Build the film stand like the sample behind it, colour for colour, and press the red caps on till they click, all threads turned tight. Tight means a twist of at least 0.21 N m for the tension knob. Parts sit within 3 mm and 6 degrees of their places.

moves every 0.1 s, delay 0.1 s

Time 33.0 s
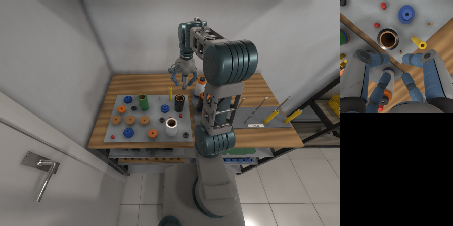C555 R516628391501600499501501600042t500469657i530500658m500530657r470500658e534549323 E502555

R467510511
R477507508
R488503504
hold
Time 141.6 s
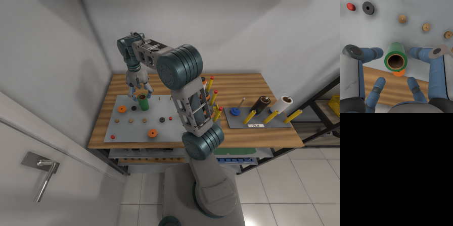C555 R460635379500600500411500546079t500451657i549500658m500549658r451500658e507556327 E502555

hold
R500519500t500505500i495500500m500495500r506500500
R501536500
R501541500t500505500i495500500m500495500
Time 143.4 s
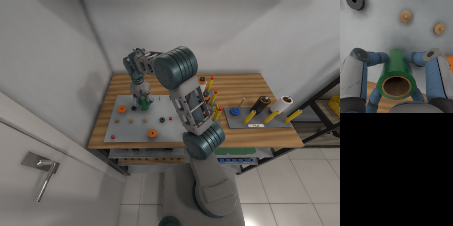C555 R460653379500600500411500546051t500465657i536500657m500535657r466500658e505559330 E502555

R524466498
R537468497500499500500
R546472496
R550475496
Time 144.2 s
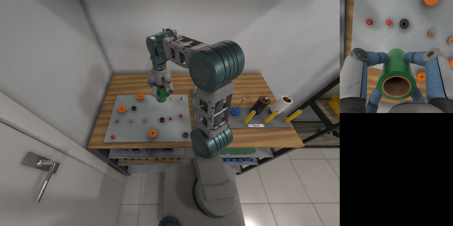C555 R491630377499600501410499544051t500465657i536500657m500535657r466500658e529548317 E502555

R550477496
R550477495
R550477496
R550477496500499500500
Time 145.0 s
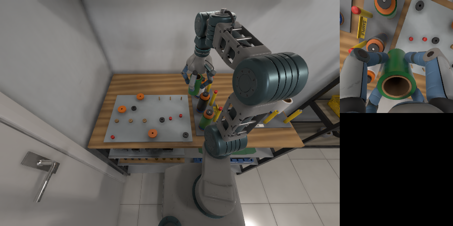C555 R534612374500600500409499542051t500465657i536500657m500535657r466500658e550546303 E502555

R554498495500499500500
R555500495
R555500496
R554500496
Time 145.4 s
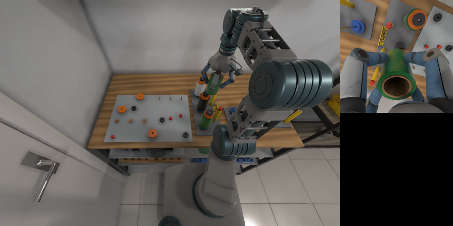C555 R554611372499600500409499541051t500465657i536500657m500535657r466500658e558546299 E502555

R554500496500499499500
R555500495
R552502496
R548505496500500500500
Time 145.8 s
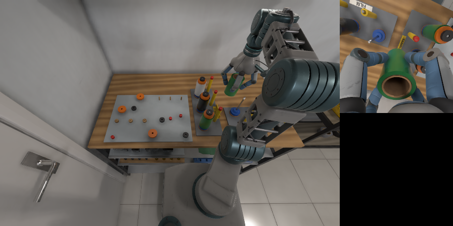C555 R580611370500600500408500540051t500465657i536500657m500535657r466500658e565546300 E502555

R539508497
R529509497
R516507499500499499500
R506504500
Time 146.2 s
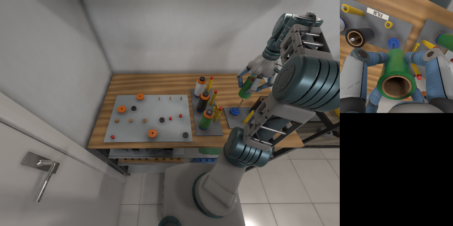C555 R597614369499600500408499540051t500465657i536500657m500535657r466500658e571546302 E502555

R501501500
hold
hold
R500510500
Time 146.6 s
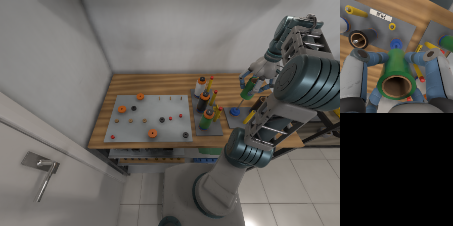C555 R599615369500600500408500539051t500465657i536500657m500535657r466500658e572546302 E502555

R500522499
R500536499
R500546499
R500549500
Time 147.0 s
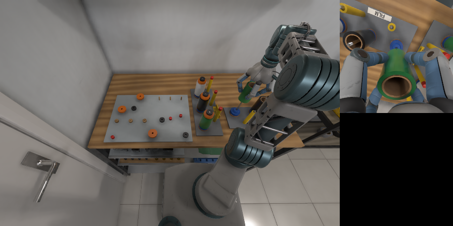C555 R599624369500600500408500539051t500465657i536500657m500535657r466500658e573547303 E502555

R500546500
R500537500
R499527499
R499517499
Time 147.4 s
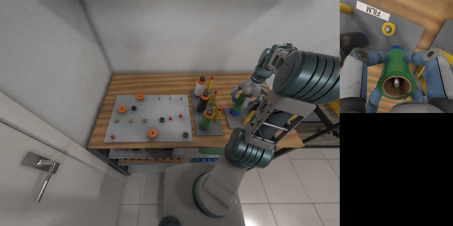C555 R599643369500600500408500539051t500465657i536500657m500535657r466500658e575548308 E502555

R500510500
R500504500
R500501500
hold
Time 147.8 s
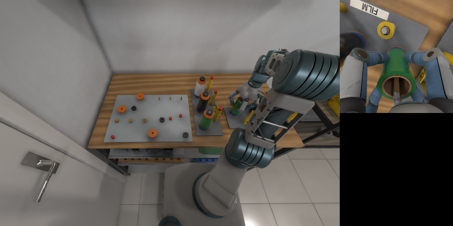C555 R599649369500600500408500539051t500465657i536500657m500535657r466500658e576548310 E502555

hold
R500500500500502500500t500506498i490500497m500490497r510500497
Rt500500499i499500500m500499500r500500499
R500499500500502500500t500498500i502500500m500502500r498500500
R500497500t500496500i504500500m500504500r496500500
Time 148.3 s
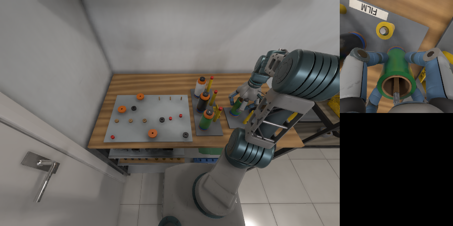C555 R599649369500600500409500541053t500464657i536500657m500536658r465500658e576548310 E502555

R500490500500499500500t500491501i510500500m500510500r490500500
R500481500500498500500t500490501r490500500
R500469500500498500500t500494500i506500500m500506500r493500500
R499460500
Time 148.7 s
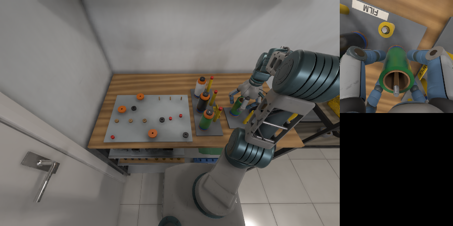C555 R599644369500600500408500540069t500456658i544500658m500544658r457500658e575548308 E502555

R494453498
R486452496500501500500
R470464491499502500500
R456480487499502500500
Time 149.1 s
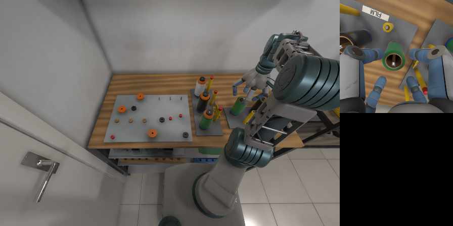C555 R597628368500600501408500540073t500454657i546500658m500546658r454500658e571546301 E502555

R448492485499502501500
R447497484500502501500
R446499484500503501500
R446499484499503500500
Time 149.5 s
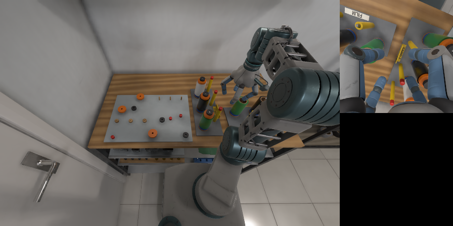C555 R576620362500600501410500543073t500454657i546500658m500546658r454500658e563546291 E502555

R446500484499503500500
R446500484499502501500e494505485
R446500484499502501500
R447500484499503501500
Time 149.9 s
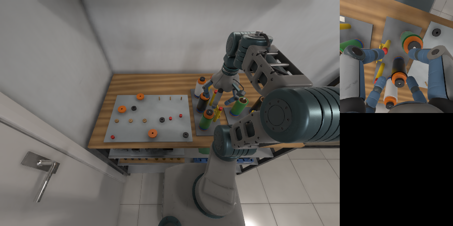C555 R554620355501600501412500547073t500454657i546500658m500546658r454500658e559548283 E502555

R446504485500503501500
R447509485500502501500
R449516485500502501500
R451521486499502501500
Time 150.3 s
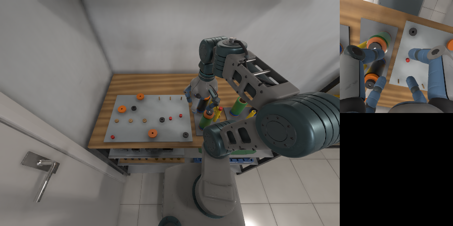C555 R534621349500600501413500550073t500454657i546500658m500546658r454500658e556550280 E502555

R452525486499502501500
R453526486500502501500
R453526486500502501500
R453526486500502501500
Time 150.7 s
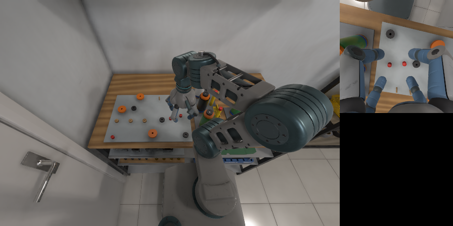C555 R511631342500600500415500553073t500454657i546500658m500546658r454500658e551550284 E502555

R453527486500502500500
R453526486500503501500
R456525487
R461522489500502501500
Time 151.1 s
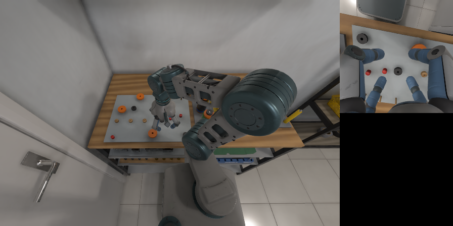C555 R492642336501600500417501556073t500454657i546500658m500546658r454500658e539547291 E502555

R469517491
R478512494500501501500
R489506497
R496502499
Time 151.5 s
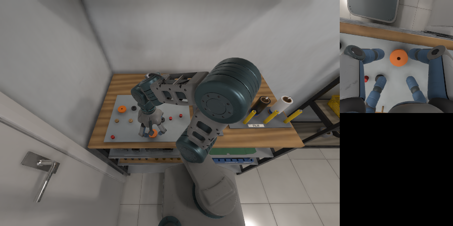C555 R478650331501600500418500558073t500454657i546500658m500546658r454500658e527546296 E502555

hold
hold
hold
R501500500
hold
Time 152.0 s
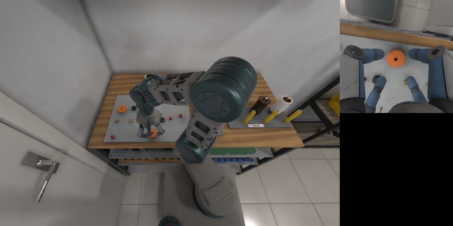C555 R477650331500600500418500558073t500454657i546500658m500546658r454500658e526546296 E502555

R501500500
R501500500
hold
hold
R500511500t500504500i495500500m500494500r506500500
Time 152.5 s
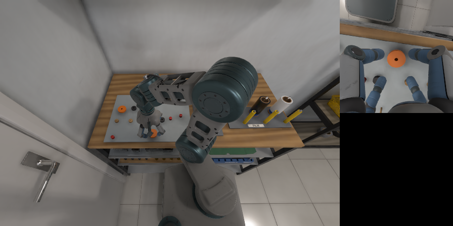C555 R477651331500600500418500558073t500454657i546500658m500546658r454500658e527546296 E502555

R500521500
R500523500t500504501i495500500
R500520500t500504501i495500500m500494500r506500500
R501514500t500505500i495500500m500494500r506500500
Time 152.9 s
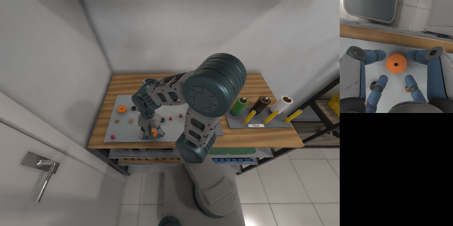C555 R477658331500600500418500558063t500458658i541500658m500540658r459500658e523546299 E502555

R500509500t500506500i495500500m500494500r506500500
R500505500t500506500i495500500m500494500r506500500
Rt500506500i495500500m500494500r506500500
Rt500506500i495500500m500494500r506500500
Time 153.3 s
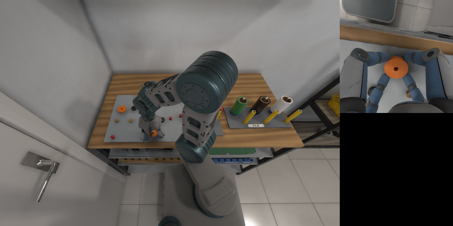C555 R477662331500600500418500558050t500465658i536500658m500533658r466500658e519546301 E502555

Rt500501500i495500500m500499500r502500500
Rt500503498i496500498m500495498r504500498
Rt500508496i489500496m500488495r512500495
Rt500513495i483500493m500481492r519500492
R501496500t500513496i481500493m500480492r520500492
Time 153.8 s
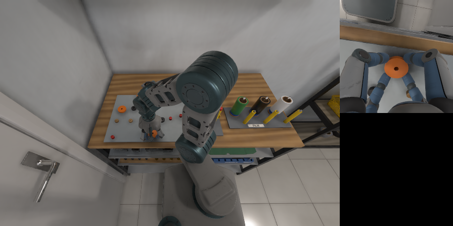C555 R477662331500600500418500558046t500467657i533500657m500532658r468500658e519546301 E502555

R502490501t500513496i482500493
R506480502
R513470502
R524466504
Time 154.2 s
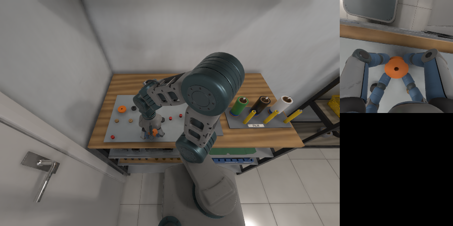C555 R478659331500600500418500558044t500468657i532500657m500531657r469500657e523546299 E502555

R536468508500499500500
R543470510
R547472510500499499500
R548473510
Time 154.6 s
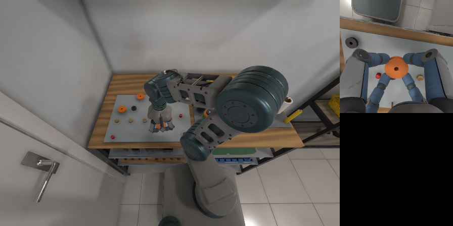C555 R492644334499600500418499557044t500468657i532500657m500531657r469500657e540548290 E502555

R548473510499499499500
R548473510
R548473510500499499500
R548473510500498499500
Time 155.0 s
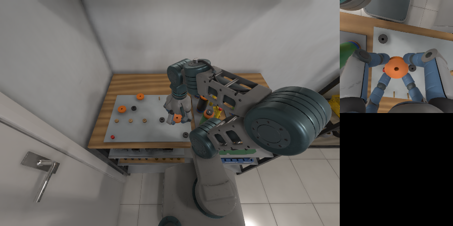C555 R512633339499600500417499556044t500468657i532500657m500531657r469500657e553551281 E502555

R548473510
R549475511
R551479511500499499500
R553485511
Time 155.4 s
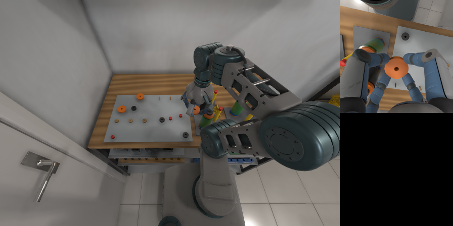C555 R532621343499600500416499554044t500468657i532500657m500531657r469500657e558552276 E502555

R554492511500499499500
R554497512
R555500512500499500500
R555501512500499500500
